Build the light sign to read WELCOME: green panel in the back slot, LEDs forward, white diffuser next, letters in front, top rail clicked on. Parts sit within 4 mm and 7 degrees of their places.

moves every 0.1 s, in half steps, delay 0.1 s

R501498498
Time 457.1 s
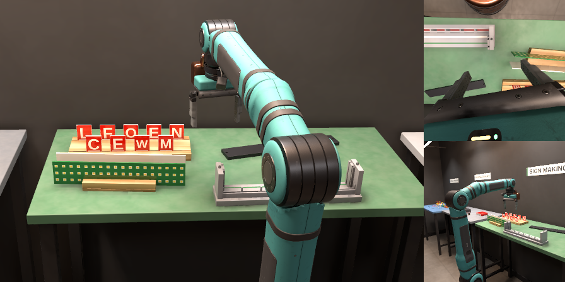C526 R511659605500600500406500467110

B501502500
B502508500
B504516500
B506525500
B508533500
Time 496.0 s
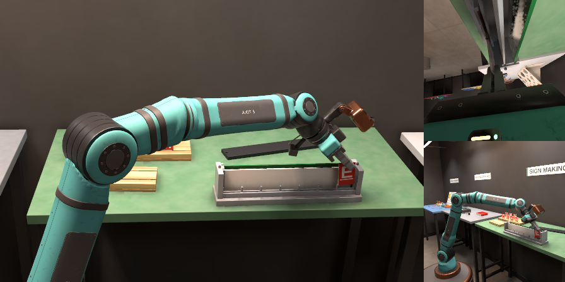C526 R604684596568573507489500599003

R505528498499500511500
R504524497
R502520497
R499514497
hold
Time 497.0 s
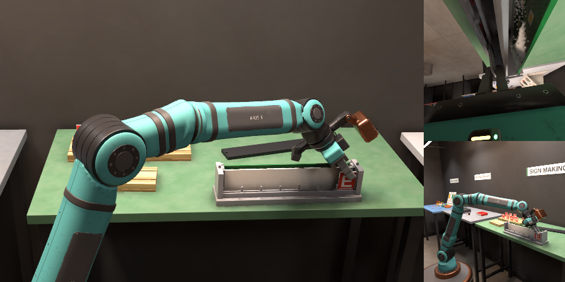C526 R605691596564577507489500599011

R499496497
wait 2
R499472497
R497444498
R487416502
R470410509
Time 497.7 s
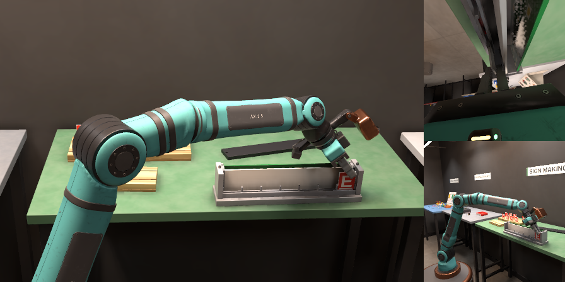C526 R605686596564577507489500599011

R442430523
R414456535500502500513
R390480546
R379492549
R373496551
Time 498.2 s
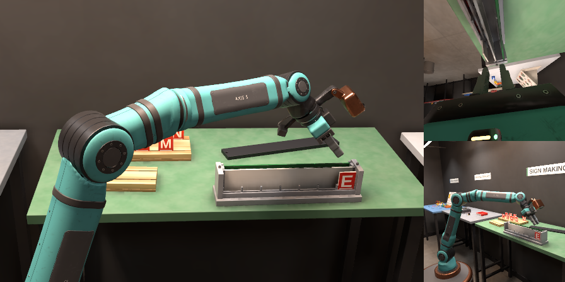C526 R590675603564577506490501599024

R373498551502500501500
R372498553
R372498553
R372498553
R372496553
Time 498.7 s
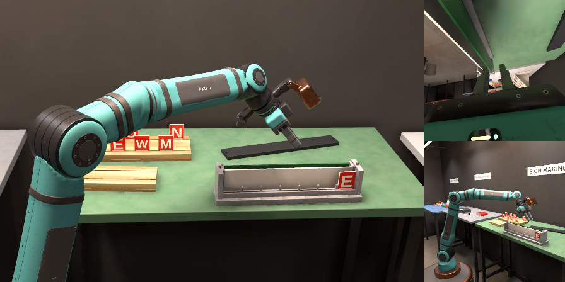C526 R565675614564577506490500599024

R372498553
R373496551
R373498551499502502500
R372498553
R372496553
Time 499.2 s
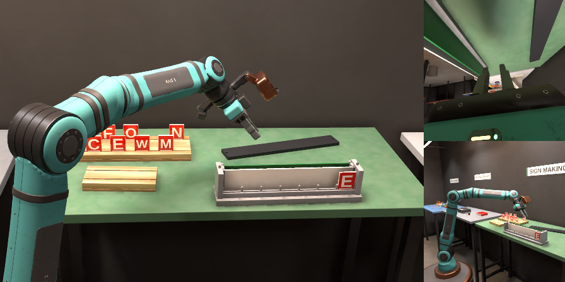C526 R536675626564577506491500600024

R372496553501500503500
R373496551
R373498551
R373498551
R375498552
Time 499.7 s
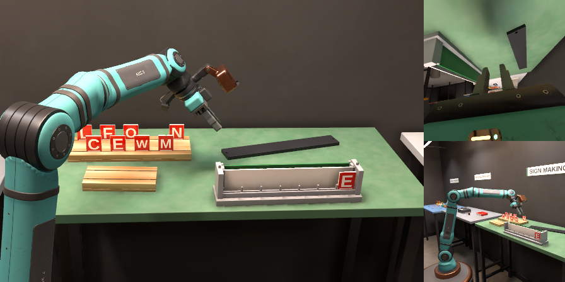C526 R509675638563577506491500600024

R382500549
R391502545
R400514540
R409526536
R433540527
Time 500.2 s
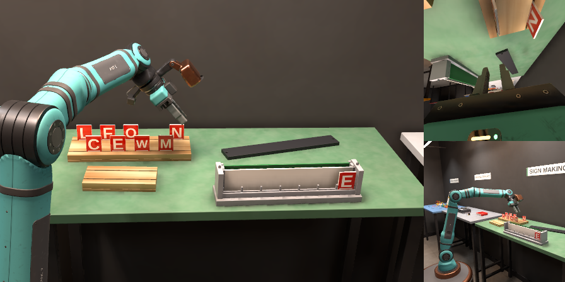C526 R485676649563577506491500600024

R460542514
R482530504
R494514499502502501500
hold
hold
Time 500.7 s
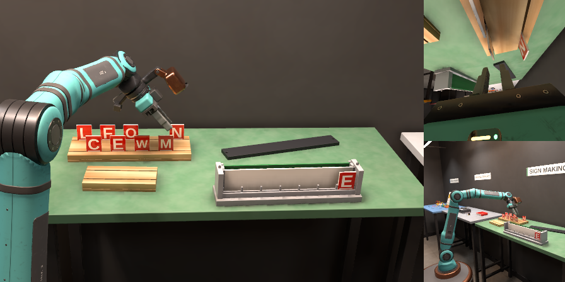C526 R478683652563577506491500600024

hold
R499520497
R499542497
R499558497
R499552497
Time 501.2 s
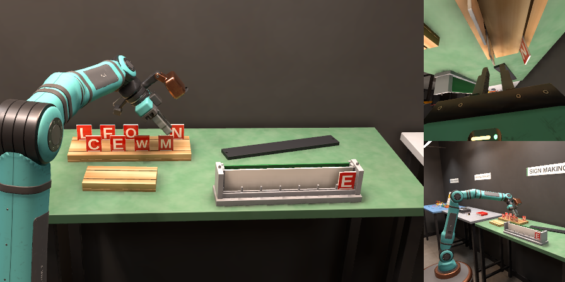C526 R478689652563577506492500600024

R499532497
R499514497
R499502497499500502500
hold
R499496497500500500476
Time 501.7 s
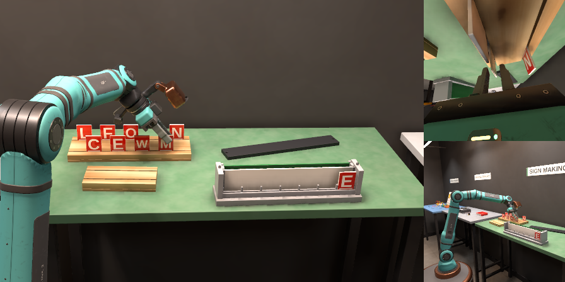C526 R478694652563578505492500600024

hold
hold
hold
hold
hold
R499470497
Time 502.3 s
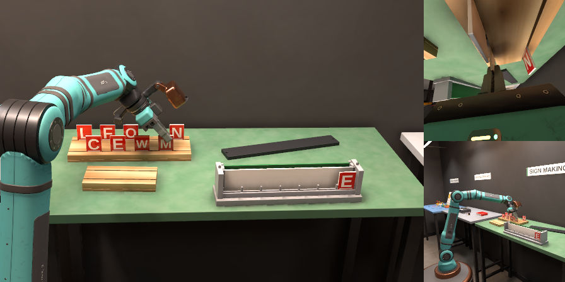C526 R478694652563578505492500600003

R502440497
R509402491
R524382486500498500500
R547380473
R569392463
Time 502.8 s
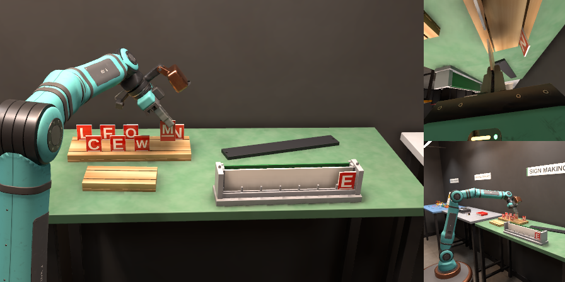C526 R481678651563578506491500600003

R593422451
R610452442
R620478436
R624490434
R625494435
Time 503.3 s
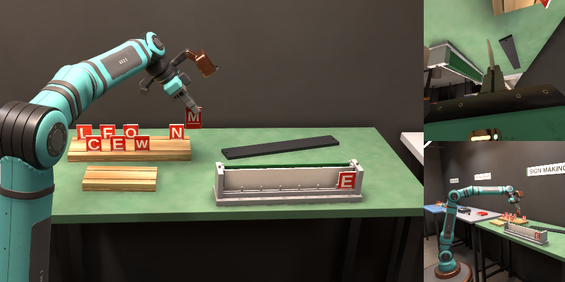C526 R505666639562578506491500600003

R625498435
R625498435
R625498435
R625496435
R625496435501498498500
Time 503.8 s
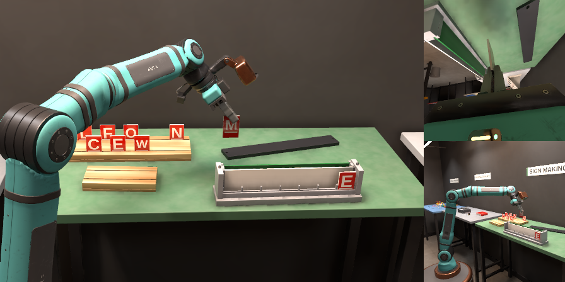C526 R532666625562578506491500600003

R624496434
R624496434
R625496435
R625496435
R625496435
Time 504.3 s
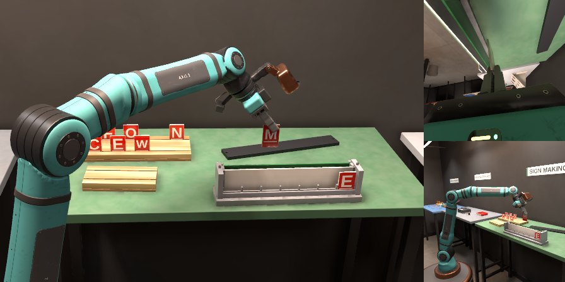C526 R556666613562578507490500599003

R624496434
R616496439
R607496443
R592500450
R579506457
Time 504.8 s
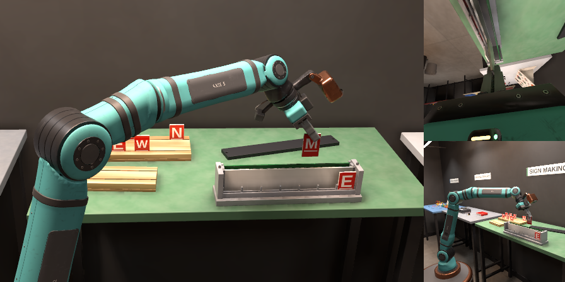C526 R581666600562578507490500599003

R558516466
R540524477
R521522487498498499500
hold
hold
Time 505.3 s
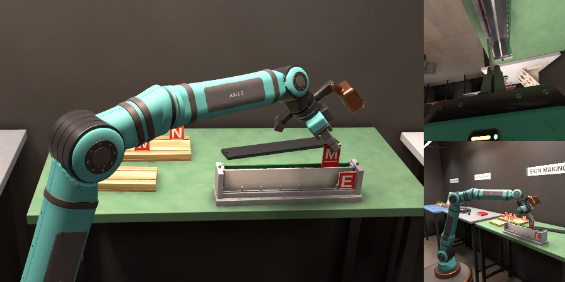C526 R592670595563578507489500599003

hold
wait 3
R501514498501500507500
R504530497499500513500
R506550497499500518500
R506558497499500518500
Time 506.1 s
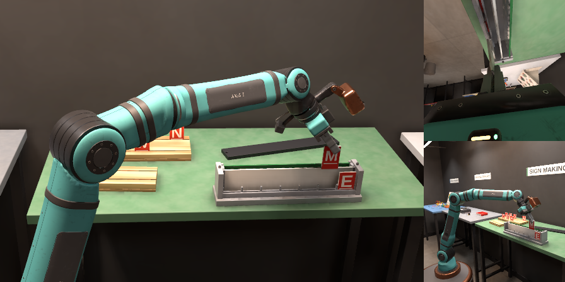C526 R592673595559580507489500599003

R504552497499500513500
R501538498
R499520497
R499512497
R502506497
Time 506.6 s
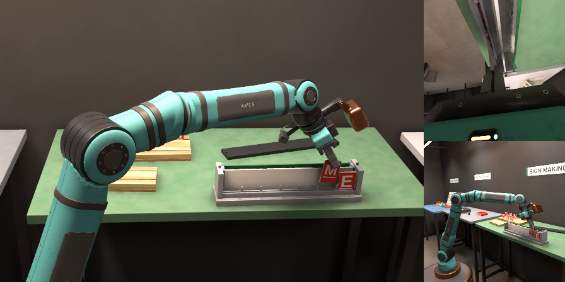C526 R593683595553584506489500599003

R503506499501500498500
R501504498502500492500
R495508497502500485500
R490514497503500483500
R490520497502500485500
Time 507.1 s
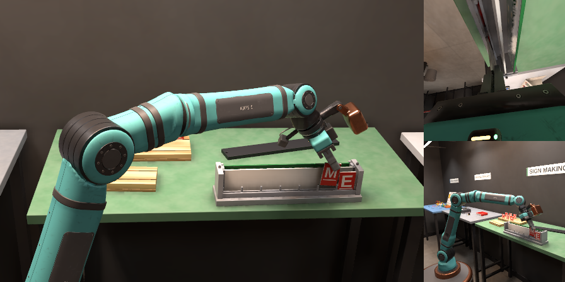C526 R593684595556582507489500599003

R492524498
R495524497501500494500
R495520497
R497512496
R497504496
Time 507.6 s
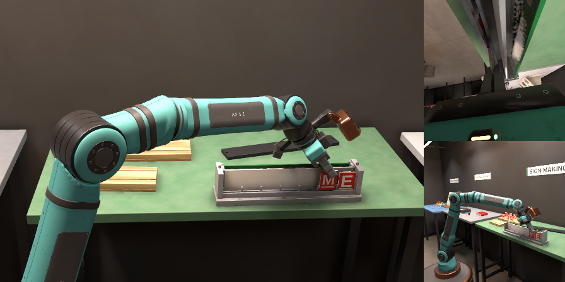C526 R592690595562578507489500599003

R499500497
hold
hold
hold
R499496497500500500510
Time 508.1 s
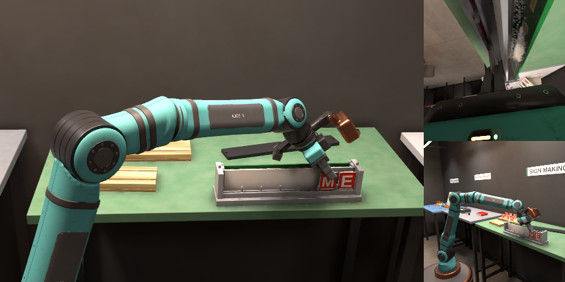C526 R592691595562578507489500599003

R499496497500500500508
hold
hold
hold
hold
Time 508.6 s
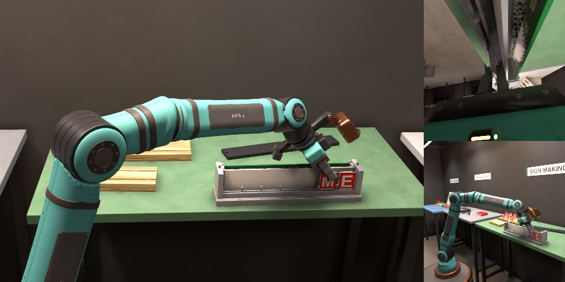C526 R592691595562578507489500599011

hold
hold
R499472497
R497444498
R486416504
